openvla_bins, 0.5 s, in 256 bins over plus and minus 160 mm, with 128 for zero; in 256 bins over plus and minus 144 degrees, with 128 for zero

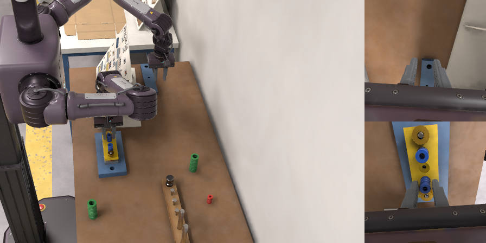R -295 57 1773, -8 71 70, -98 9 -20, 25. L -99 -196 1966, -9 71 70, -98 8 -20, 29. Base. Camera 1401, 8 -71 -70

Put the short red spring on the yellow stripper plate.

129 120 120 128 128 128 84 128 128 128 128 128 128 66 128 128 128
